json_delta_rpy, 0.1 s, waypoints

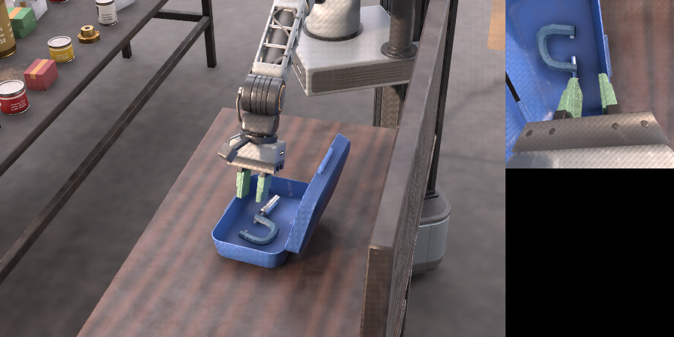R 393 612 49, 21 30 -93, 82 -57 0, 28. Camera 569 1727 923, -13 -80 -59, -98 19 -4

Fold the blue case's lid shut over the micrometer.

{"arm": {"position": {"x": -3.6, "y": 2.5, "z": 6.8}, "rotation": {"roll": -0.1, "pitch": 0.0, "yaw": 0.0}}}
